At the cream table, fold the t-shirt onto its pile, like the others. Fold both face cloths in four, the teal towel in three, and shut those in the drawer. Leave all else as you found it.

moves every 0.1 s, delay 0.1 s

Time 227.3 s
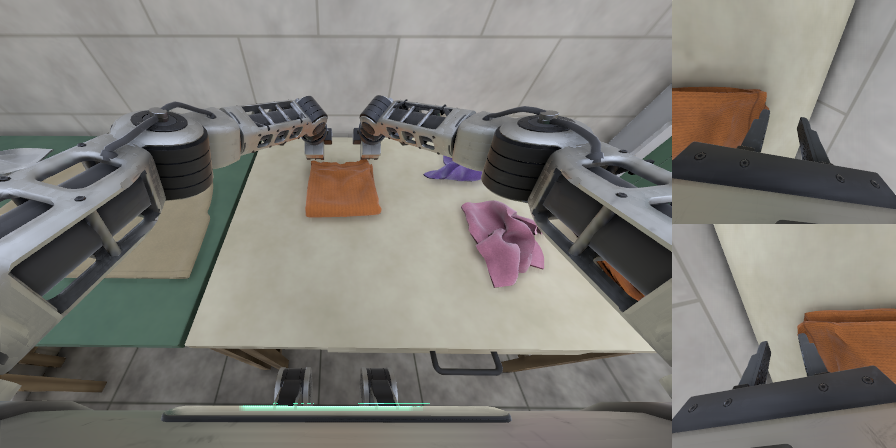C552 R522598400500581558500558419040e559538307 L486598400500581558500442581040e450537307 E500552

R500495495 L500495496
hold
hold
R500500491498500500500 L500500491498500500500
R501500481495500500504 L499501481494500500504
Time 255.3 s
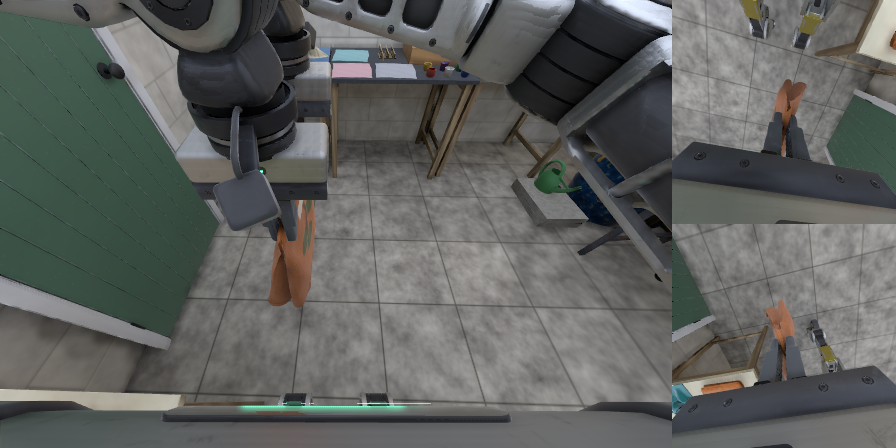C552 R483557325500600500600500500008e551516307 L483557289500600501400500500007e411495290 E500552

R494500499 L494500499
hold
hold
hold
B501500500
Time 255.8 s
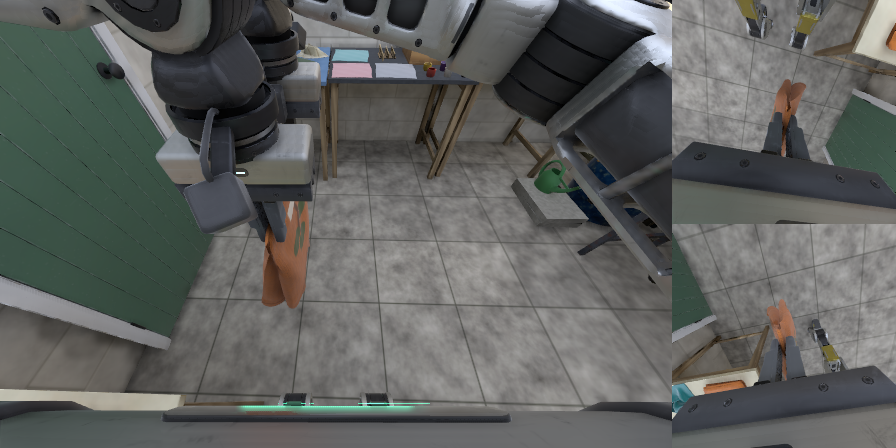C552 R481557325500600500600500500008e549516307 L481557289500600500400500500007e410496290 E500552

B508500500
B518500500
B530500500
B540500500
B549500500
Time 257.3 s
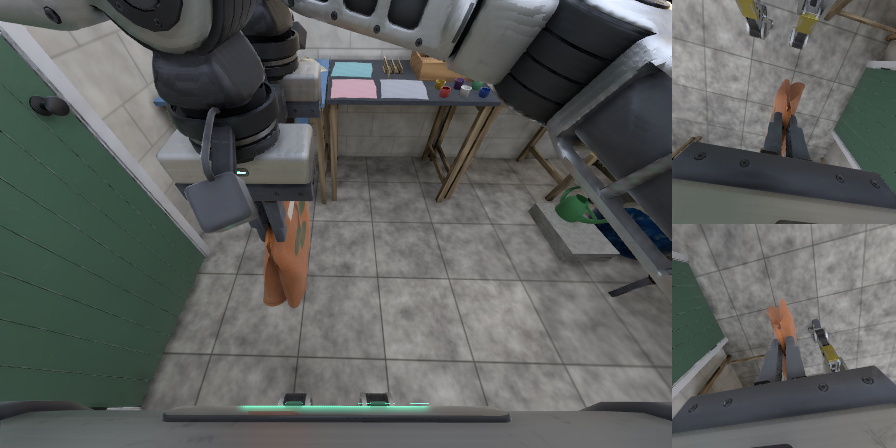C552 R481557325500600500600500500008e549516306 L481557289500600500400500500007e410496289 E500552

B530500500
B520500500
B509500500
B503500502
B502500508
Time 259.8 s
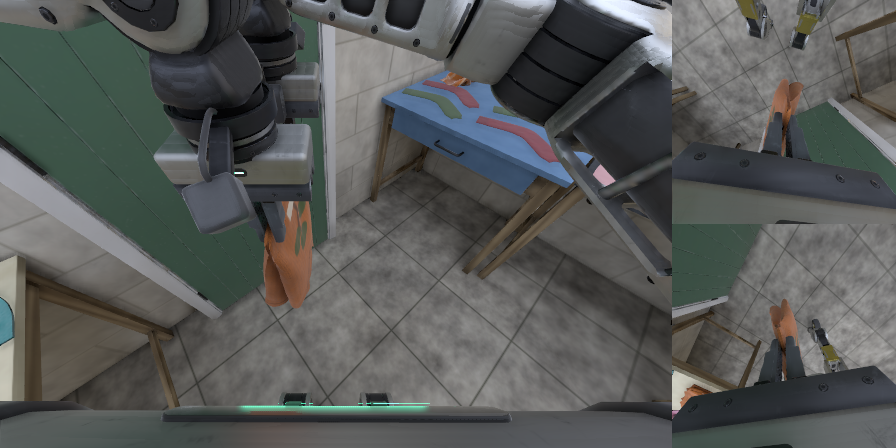C552 R481557325500600500600500500007e549516307 L481557289500600500400500499007e409496289 E500552

B533502582
B532502580
B532502577
B530502573
B529502570
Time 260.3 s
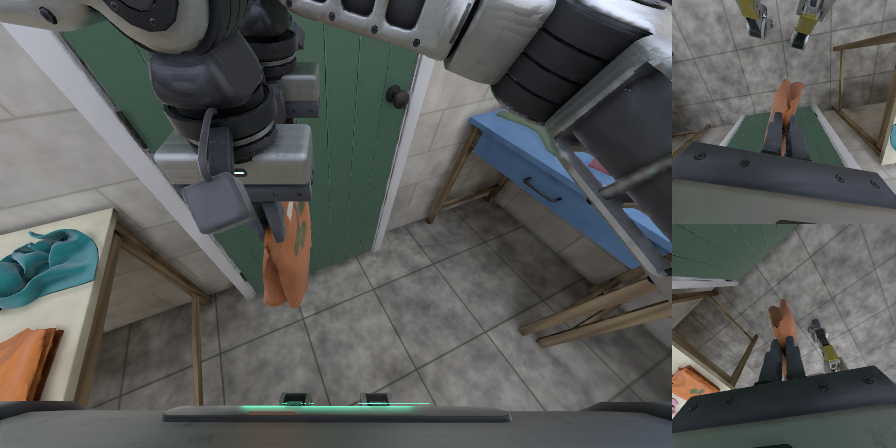C552 R481557325500600500600500500007e549516306 L481557289500600500400500499007e409496289 E500552

B527502566
B525502561
B523501556
B521501550
L501500500 B518501545
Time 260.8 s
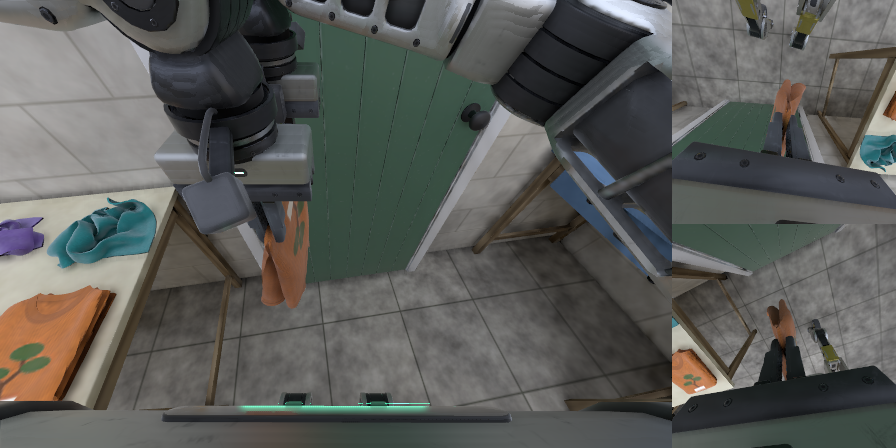C552 R481557325500600500600500500007e549516307 L481557289500600500400500499007e409496289 E500552

B515501539
B513500532
R501499499 B511500525
B508500519
R501500500 B505500512
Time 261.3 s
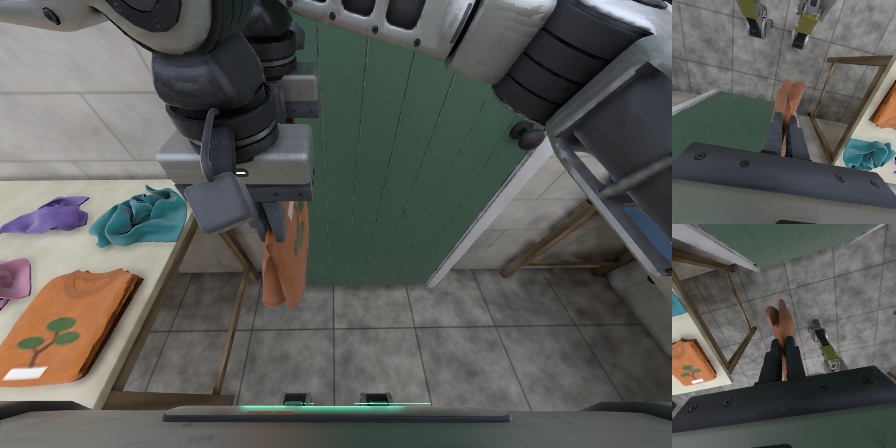C552 R481557325500600500600500500007e549516306 L481557289500600500400500499007e409496289 E500552

L500499499500500500500
R501500500
L501500500
hold
hold
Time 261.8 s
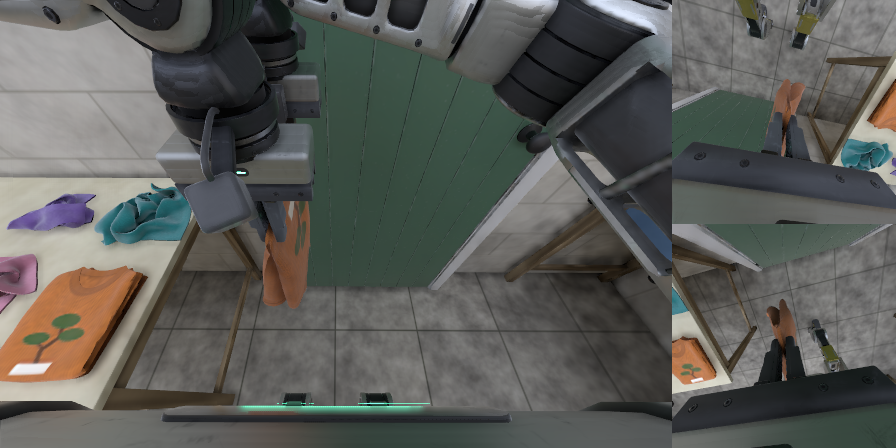C552 R481557325500600500600500500007e549516307 L481557289500600500400500500007e410496290 E500552

hold
hold
hold
hold
hold
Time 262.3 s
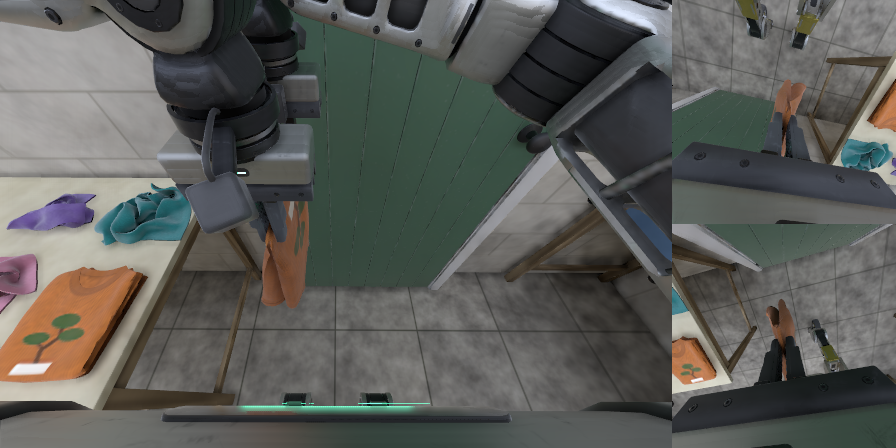C552 R481557325500600500600500500007e549516307 L481557289500600500400500500007e410496290 E500552

hold
hold
hold
hold
hold
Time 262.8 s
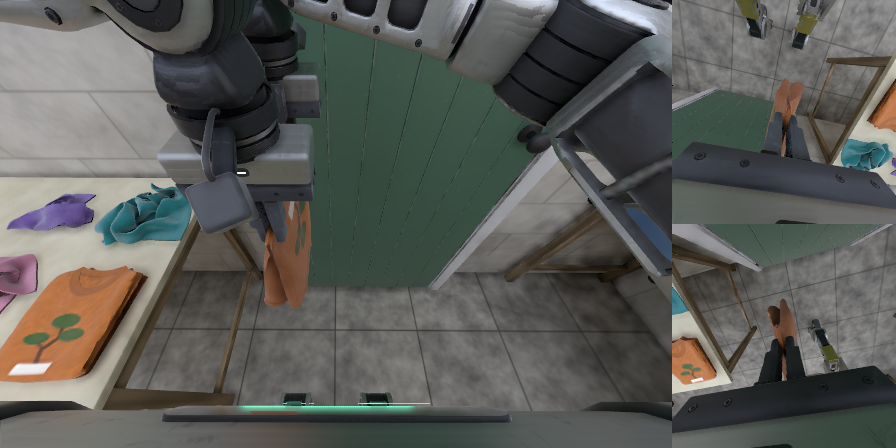C552 R481557325500600500600500500007e549516307 L481557289500600500400500500007e410496290 E500552

hold
hold
hold
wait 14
B500500501
B503500507
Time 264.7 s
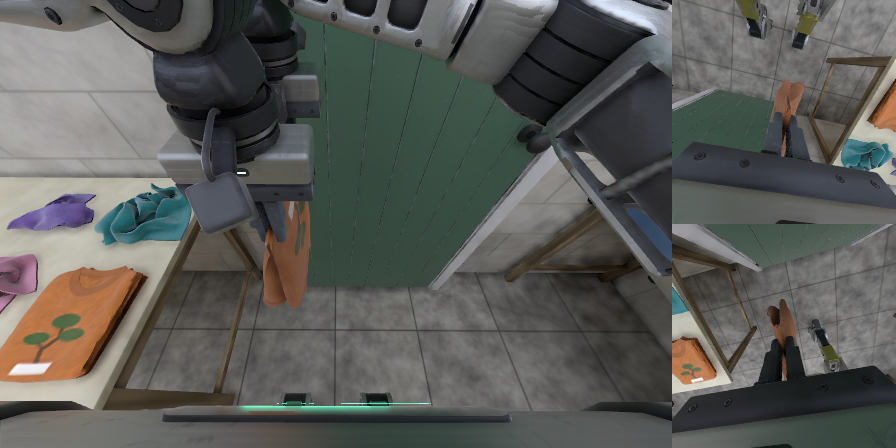C552 R481557325500600500600500500007e549516307 L481557289500600500400500500007e410496290 E500552

B506500515
B510500525
B514500534
R499500500 B517501543
B520501550
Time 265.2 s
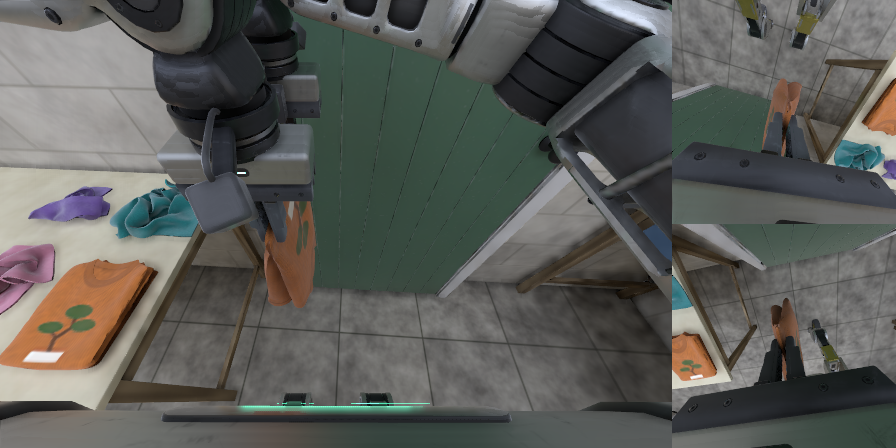C552 R481557325500600500600500500007e548516309 L481557289500600500400500500007e408496289 E500552

L499500500 B523501557
R499500500 L499500500 B526501564
B528502569
B530502574
B531503577
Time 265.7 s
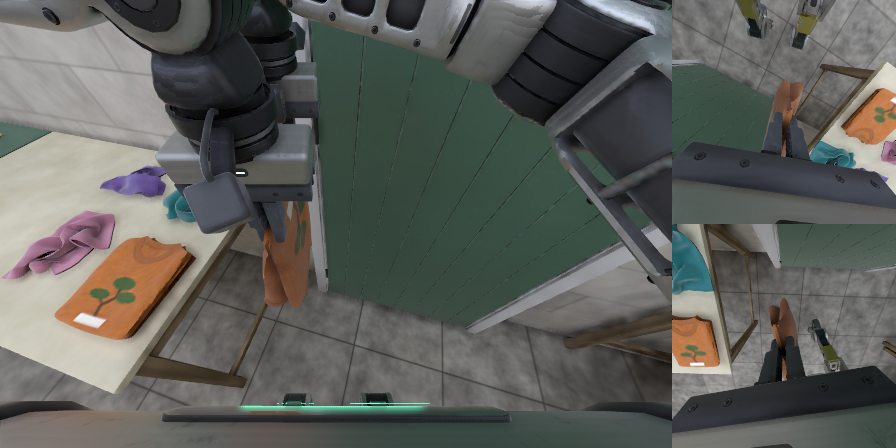C552 R481557325500600500600500500007e546516310 L481557289500600500400500500007e407496289 E500552

B532503580
B533502581
B533502582
B532503582
B532503580
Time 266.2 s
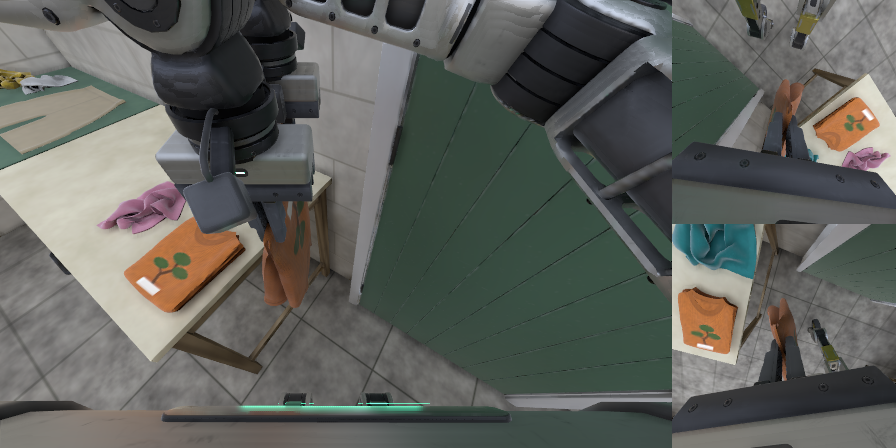C552 R481557325500600500600500500007e546516310 L481557289500600500400500500007e407496288 E500552

B531502577
B529502573
B527502568
B525501562
B522501556
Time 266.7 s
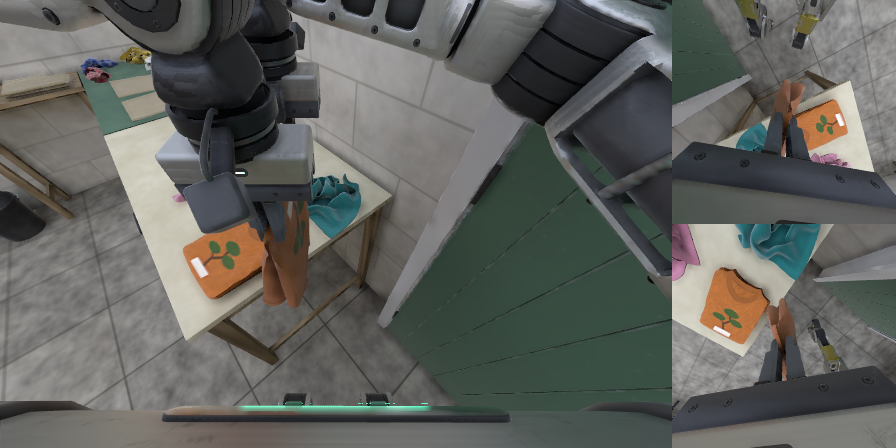C552 R481557325500600500600500500007e547516309 L481557289500600500400500500007e408496289 E500552

B519501548
B516501540
B513500532
R501500500 B510500524
B506500514
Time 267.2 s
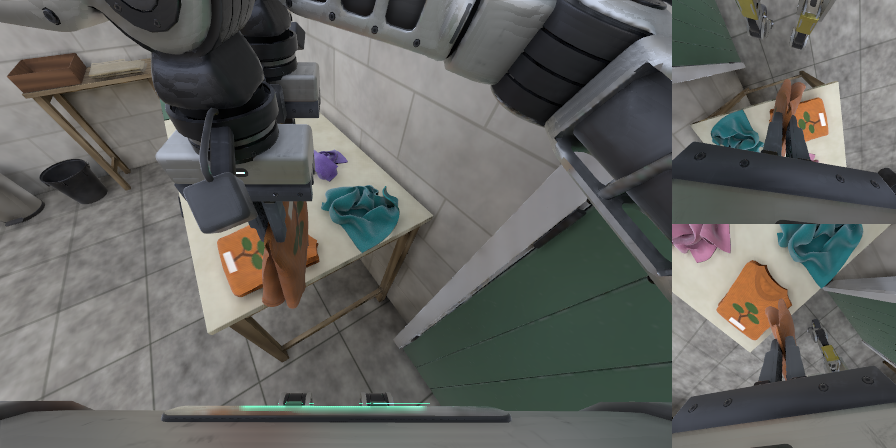C552 R481557325500600500600500500007e549516307 L481557289500600500400500500007e409496289 E500552

R501500500 L501500500 B502500506
hold
B501500502
B502500504
B502500505
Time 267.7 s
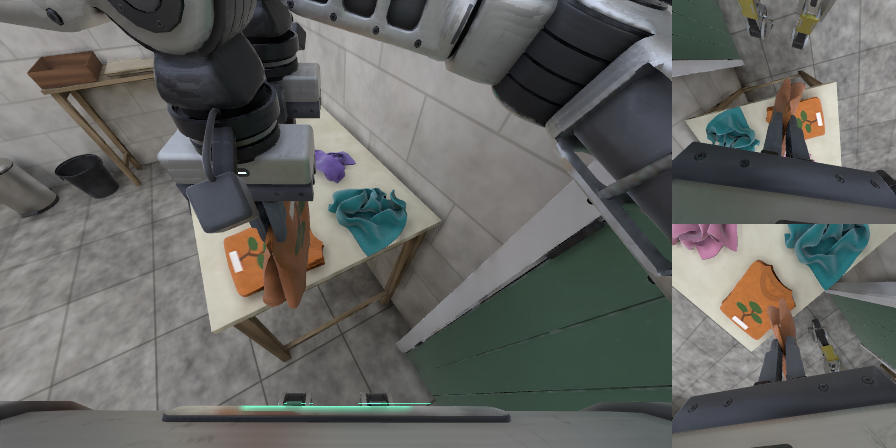C552 R481557325500600500600500500007e549516307 L481557289500600500400500500007e409496290 E500552

B503500507
L500499499 B504500508
B504500510
B504500511
B505500512
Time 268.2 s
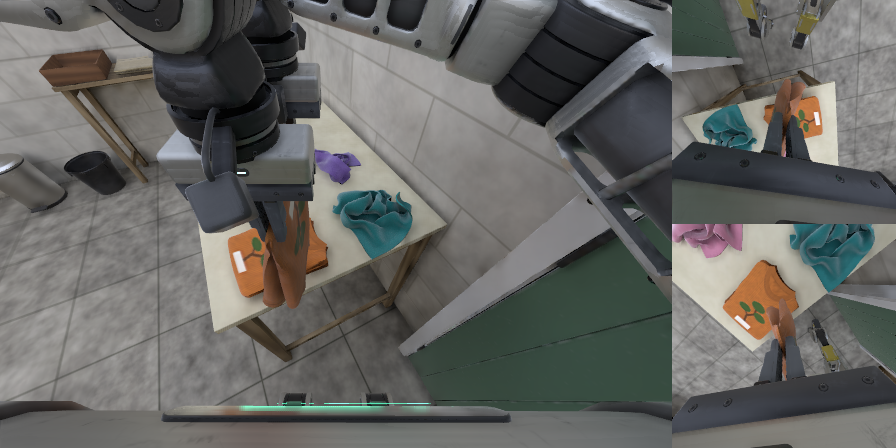C552 R481557325500600500600500500007e549516307 L481557289500600500400500500007e409496289 E500552

B505500513
B506500514
B506500515
B506500516
B506500517
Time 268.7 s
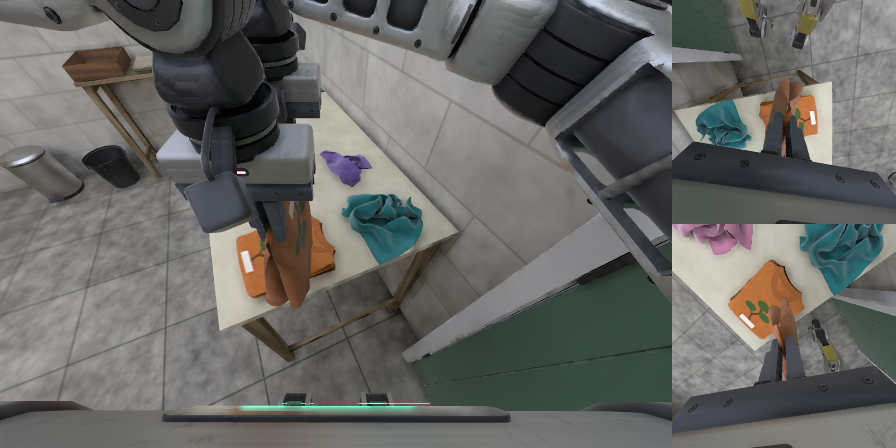C552 R481557325500600500600500500007e549516307 L481557289500600500400500500007e409496289 E500552

B507500517
B507500517
B507500518
B507500518
B508500518
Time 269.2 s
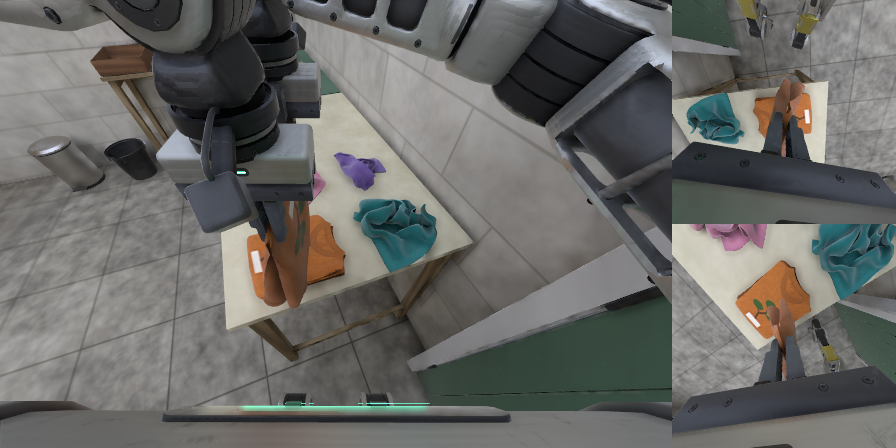C552 R481557325500600500600500500007e549516307 L481557289500600500400500500007e409496289 E500552

B508501517
B507501517
B506500517
B506500517
B506500516
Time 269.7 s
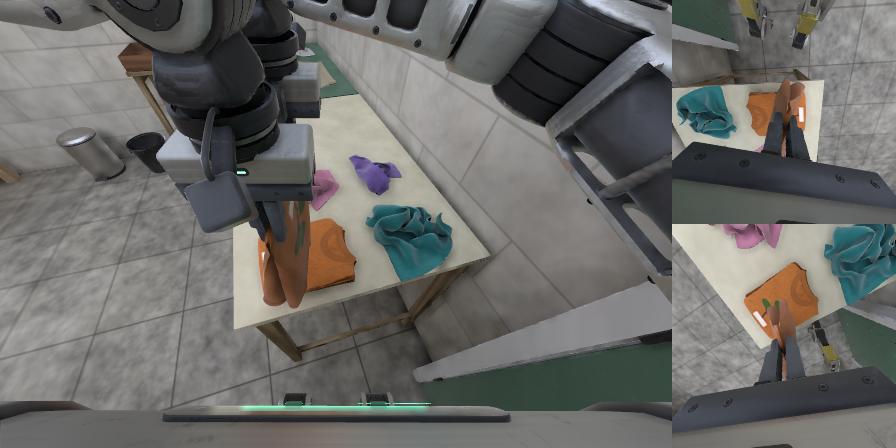C552 R481557325500600500600500500007e549516307 L481557289500600500400500500007e409496290 E500552

B506500514
B506500513
B505500513
B505500512
B504500510
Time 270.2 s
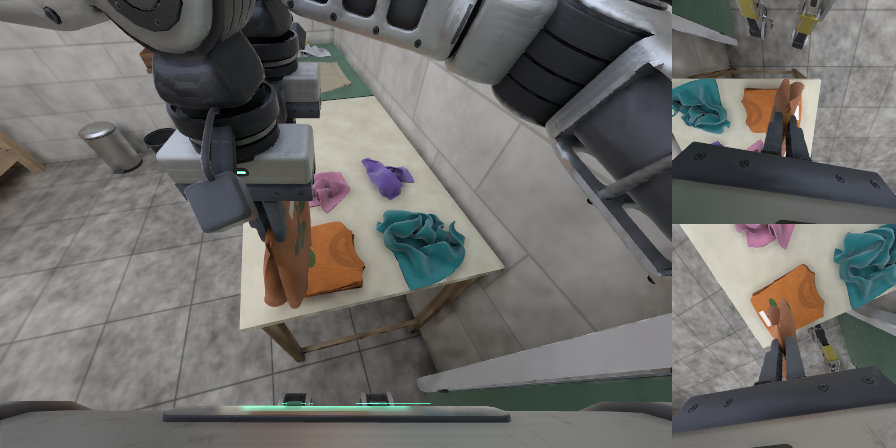C552 R481557325500600500600500500007e549516307 L481557289500600500400500500007e409496290 E500552

B504500509
B503500508
B503500506
B502500505
hold
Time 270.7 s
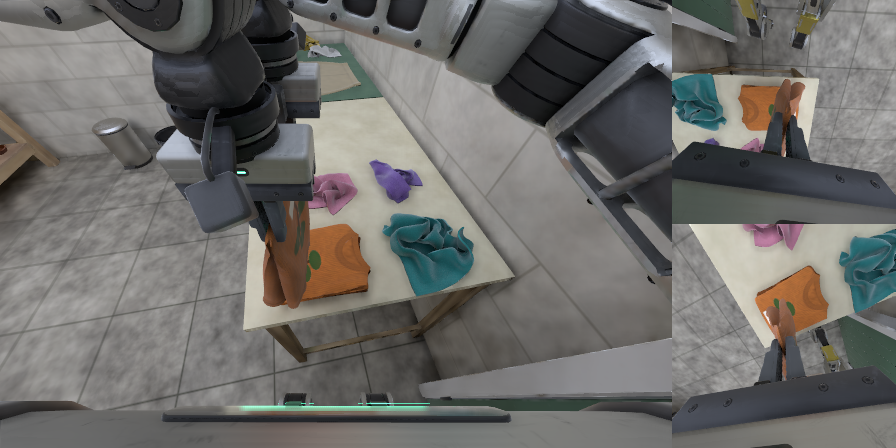C552 R481557325500600500600500500007e549516307 L481557289500600500400500500007e409496290 E500552

B500500502
hold
hold
hold
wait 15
B500500505
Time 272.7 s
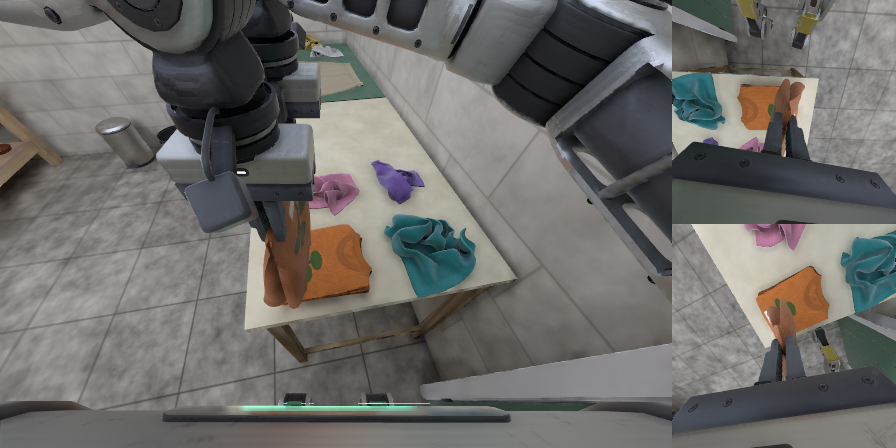C552 R481557325500600500600500500007e549516307 L481557289500600500400500500007e410496290 E500552

B500500519
B500500537
R498500500 B500500551
B500500554
L499500500 B500500546
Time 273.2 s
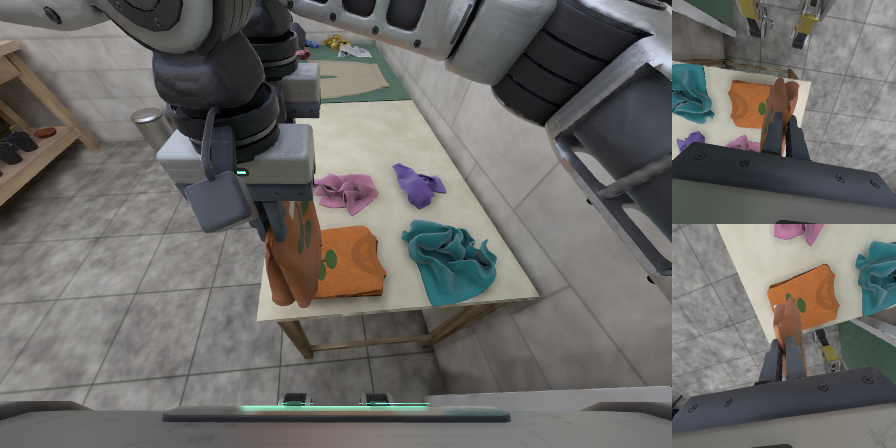C552 R481557325500600500600500500007e549516307 L481557289500600500400500500007e410496290 E500552

B500500529
L501500500
R502500500
hold
hold
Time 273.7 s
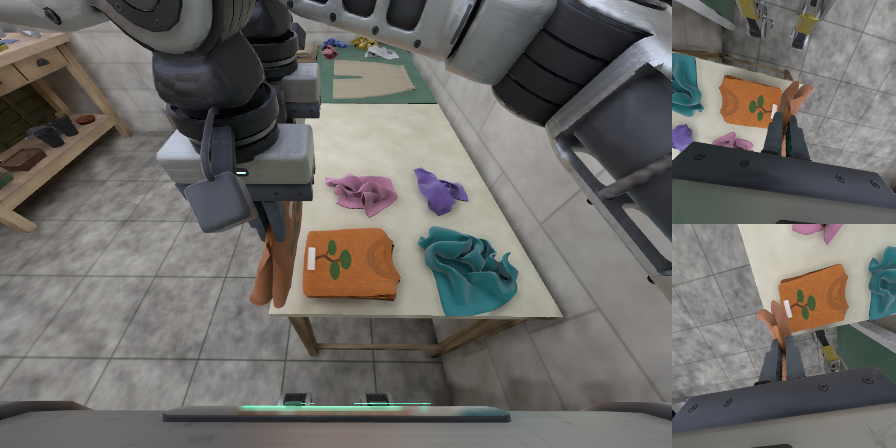C552 R481557325500600500600500500007e549516307 L481557289500600500400500500007e409496290 E500552

hold
hold
R506500502 L506500502
R513500505 L513500505
R521500509 L521500508
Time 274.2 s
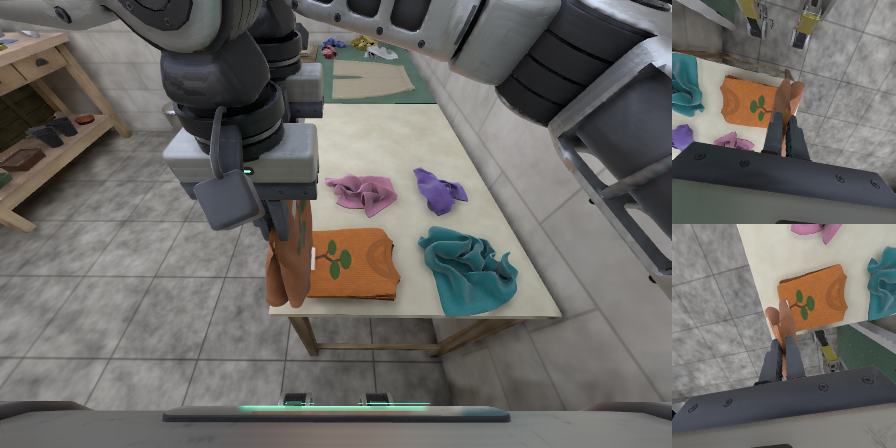C552 R484557326500600500600500500007e552517307 L484557290500600500400500500007e412496291 E500552

R526500510 L526500510
R528500510 L528501510
R528501510 L528501510
R527501510500499500500 L528501510
R527501509 L528501509
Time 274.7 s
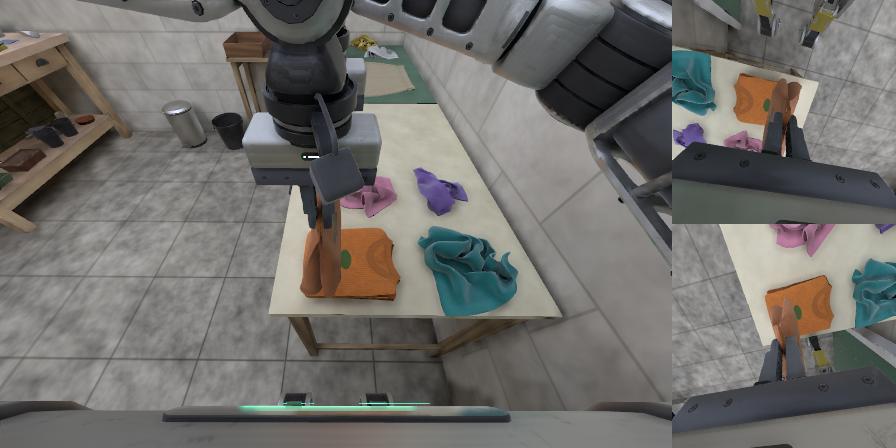C552 R498557332500600500600500500007e564518307 L498557296499600500400499500007e427495297 E500552

R528501509 L528501508
R528502508e522499496 L528501508500499499500e527499504
R527502508 L527502508e526499503
R527501507 L527502507
R527502506 L527503507
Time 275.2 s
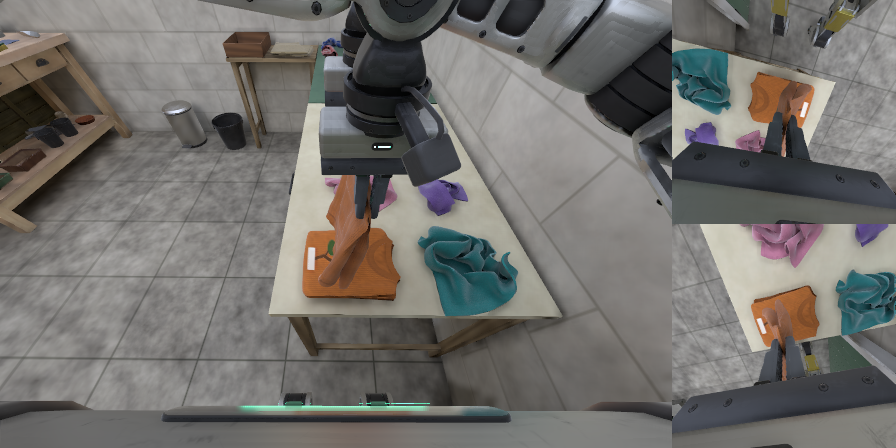C552 R513558336500600500600500501007e576519305 L513558300500600500400500499007e442496300 E500552

R528503506 L527503506
R528505506 L527505506
R527507506 L527507506
R527509506 L527509506
R527510505 L526510505
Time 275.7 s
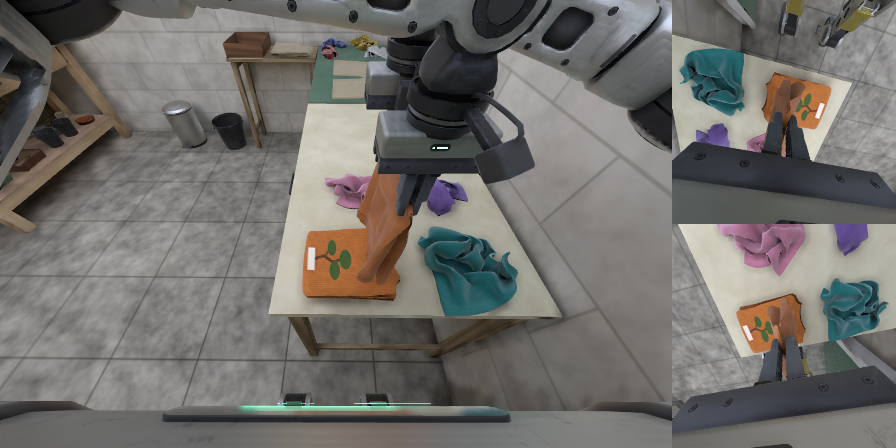C552 R528561339500600500600500501007e587522301 L528561303500600500400500499007e456500301 E500552

R527511504 L526511504e527507497
R526512504 L526511504e527508496
R522510504 L521510503501501500500e522507496
R515507502 L515508502
R507504501 L508504501
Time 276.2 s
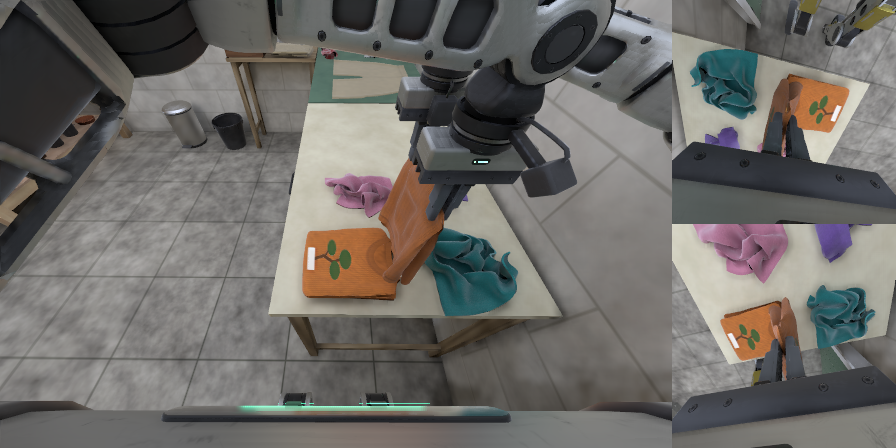C552 R540567341500600500600500501007e595525297 L540567305500600500400500500007e469504299 E500552

hold
R500500500
hold
hold
hold
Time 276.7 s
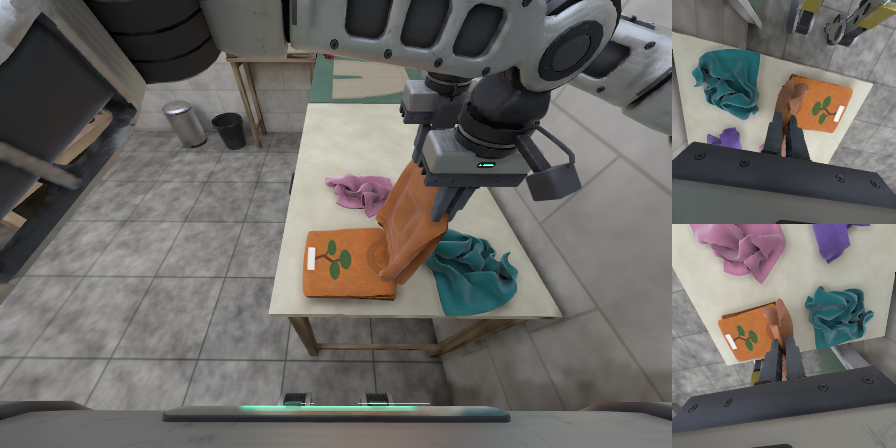C552 R541567341500600500600500501007e596526297 L541567305500600500400500500007e469504299 E500552

hold
hold
hold
hold
hold
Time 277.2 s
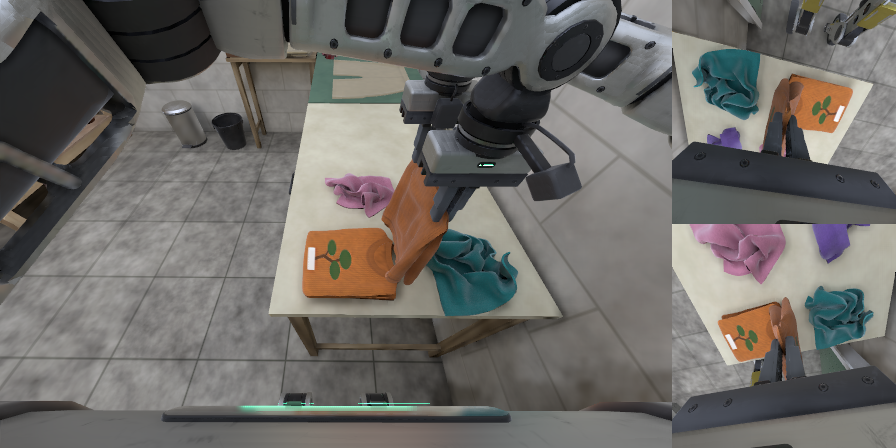C552 R541567341500600500600500501007e596525297 L541567305500600500400500500007e469504299 E500552

hold
hold
hold
hold
hold
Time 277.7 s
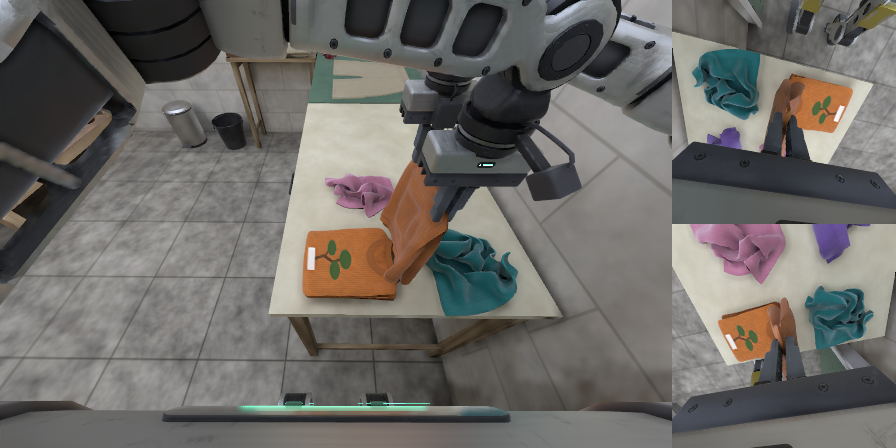C552 R541567341500600500600500501007e596525297 L541567305500600500400500500007e469504299 E500552

hold
hold
hold
hold
hold
